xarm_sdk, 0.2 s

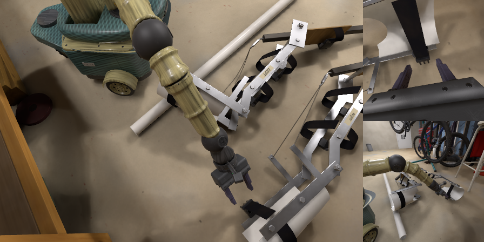R 530 -608 95, 44 -52 -74, -72 -69 6, 63. Camera 434 -731 871, -15 42 -89, 99 13 -11
arm.set_servo_cartesian([529.7, -607.9, 94.9, 175.6, -42.5, -43.2])
arm.set_gripper_position(484)

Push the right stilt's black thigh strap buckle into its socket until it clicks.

arm.set_servo_cartesian([538.1, -617.2, 71.6, 175.4, -41.9, -42.4])
arm.set_gripper_position(471)
